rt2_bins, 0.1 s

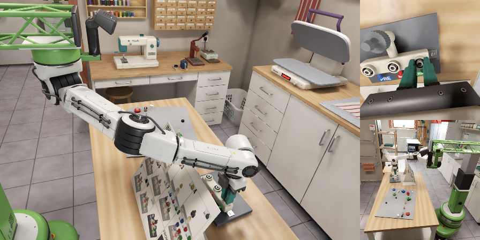R 851 -348 68, 0 0 -100, 16 -99 0, 18. Base. Camera 466 -865 769, 28 80 -53, 96 -29 7

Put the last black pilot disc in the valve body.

0 128 128 128 128 128 128 183 128 128 128
